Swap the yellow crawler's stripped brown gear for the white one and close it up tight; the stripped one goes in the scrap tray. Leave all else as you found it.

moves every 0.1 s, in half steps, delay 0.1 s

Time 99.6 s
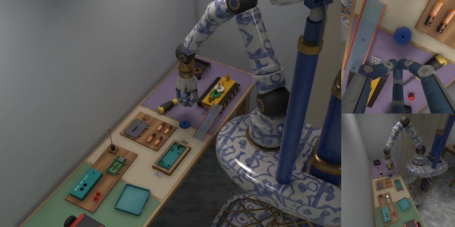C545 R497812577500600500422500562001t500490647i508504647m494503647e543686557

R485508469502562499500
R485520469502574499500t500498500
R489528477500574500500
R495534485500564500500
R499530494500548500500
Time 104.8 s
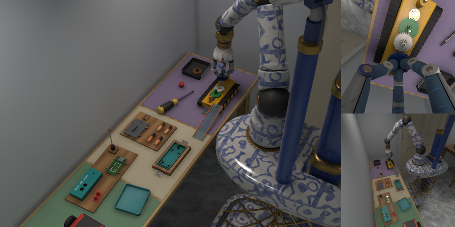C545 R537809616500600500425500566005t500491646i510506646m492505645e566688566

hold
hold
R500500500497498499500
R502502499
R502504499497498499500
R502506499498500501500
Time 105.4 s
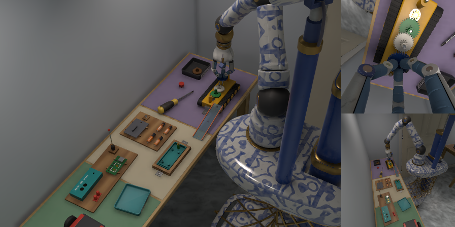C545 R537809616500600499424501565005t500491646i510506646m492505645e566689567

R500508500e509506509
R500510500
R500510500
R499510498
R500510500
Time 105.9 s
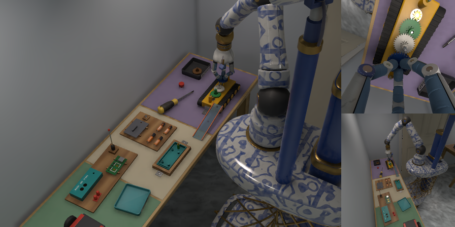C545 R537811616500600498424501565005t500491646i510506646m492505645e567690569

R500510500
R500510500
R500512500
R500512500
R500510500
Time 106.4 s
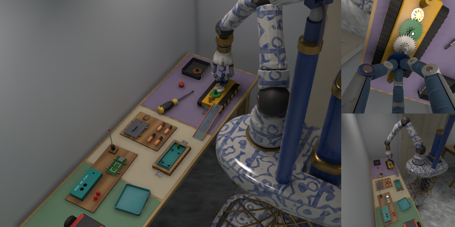C545 R537814616500600498424501565005t500491646i510506646m492505645e566691570

R500510500t501509495m511496494
R500510500
R500510500
R500510500
R500508500
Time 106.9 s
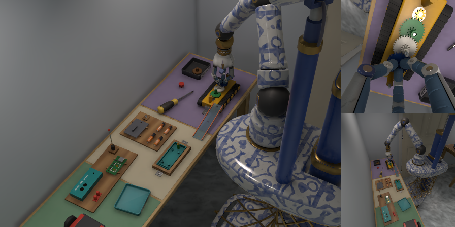C545 R537817616500600498424501565005t500491646i510506646m492505645e566693572

hold
hold
R500500500500498500500t501506497i490494494m507497496
Rt500501499i498499499m502499499
R500498500500498500500t500499500i501500500m499500500
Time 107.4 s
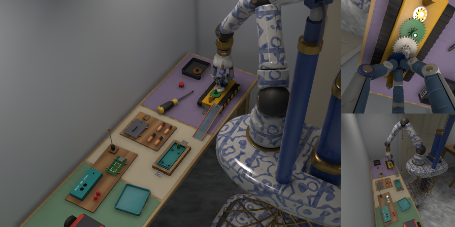C545 R537818616500600498423501564005t500491646i510506646m491505646e566693573

R500498500500498500500t500499500i501500500m499501500
Rt500498500i502501500m499501500
R500496500t500498500m498501500
R500486500t500492500i506503500m494503500
R499474498t500487500i510506500m489506500
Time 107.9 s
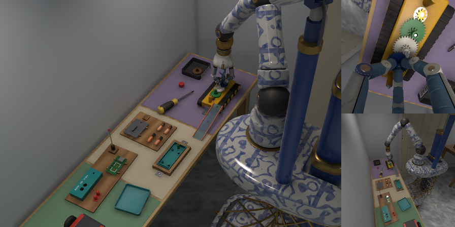C545 R537817616500600498423501564011t500487646i513508646m489507646e566693572

R498458496t500483500i514508500m485509501
R497450493t500482500i516509500m483510501
R487460469504500498500t500482500i517510500m483510500
R474476442505498496500t500485500i513508500m486508500
R459488411508494494500
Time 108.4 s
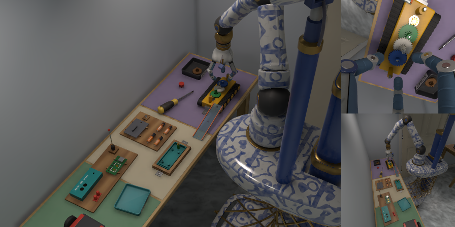C545 R535807611501600500423500564060t500461647i533519647m468519647e566687565

R449496391512492492500
R443498379514490491500
R442502377514490489500i501500500
R449508387513490489500e452486443
R456518399512492492500e455496462
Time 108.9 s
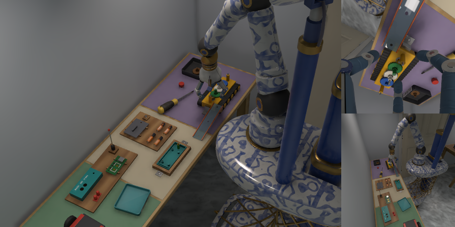C545 R521807583508599512418500557073t500455646i539522646m461522647e553678547

R466536425508494494500
R477552453505496496500
R490550478501498497500
R497534490502500499500
R501516497
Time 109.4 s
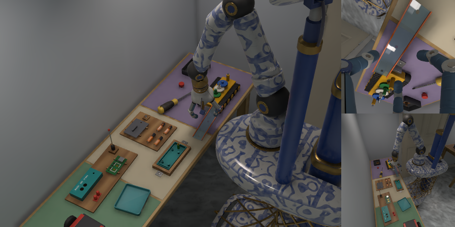C545 R515817569512598519416500554074t500455646i539522646m461522647e539681544

R502506499500500500500
hold
hold
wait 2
R500508500
R499520498
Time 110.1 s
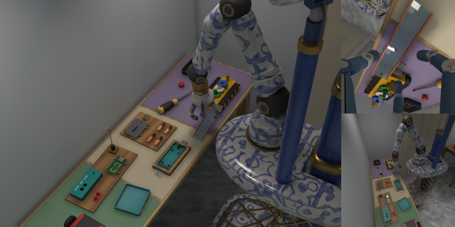C545 R515818569512597519416500554074t500455646i539522646m461522647e537682545

R499536498500498500500
R500544500
R500540500
R502528499
R502514499
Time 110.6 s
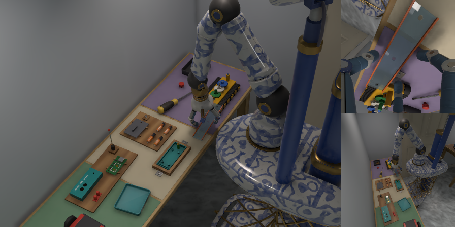C545 R515827569512597519415500553074t500455646i539522646m461522647e528688547

hold
hold
hold
Rt500506500i495497500m505497500
Rt500511500i491495500m509495500
Rt500504499i495497499m505497499
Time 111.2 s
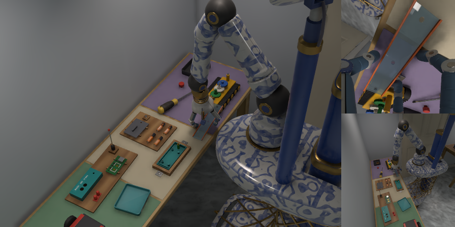C545 R515829569512597519415500553068t500458647i537521647m463521647e526689547

Rt500507499i490494498m510494498
Rt500511497i486492496m514491496
Ri488493497m512492497
R500494500t500514497i491492497m509492497
R500484500t500515496i495492498m506492498
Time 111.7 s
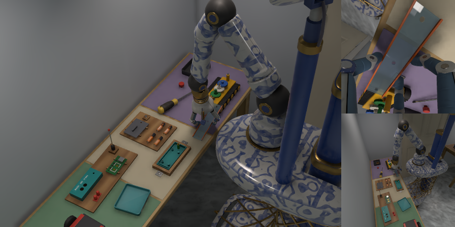C545 R515829569512597519415500553050t500462646i525518645m474517645e526689547

R500466500t500513497i492492497m509492497
R500450500
R501436506499500503500
R503424516497500504500
R511430532495500503500
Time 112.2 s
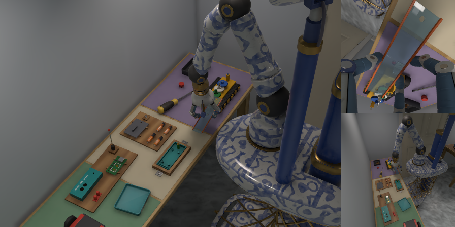C545 R515817569510598519415499553048t500462646i524517645m477517645e537682545

R518454551493500503500
R526476576490502507500
R535492599486502509500
R541498611485500510500
R541500616486500509500e559530576
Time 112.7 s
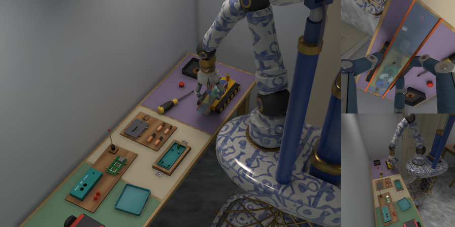C545 R521808587505599510416499554048t500462646i524517645m477517645e552679548

R539500608489500510500m505492497e554532569
R536504592492500506500e543532557
R525508566495500504500
R514514538
R505512515
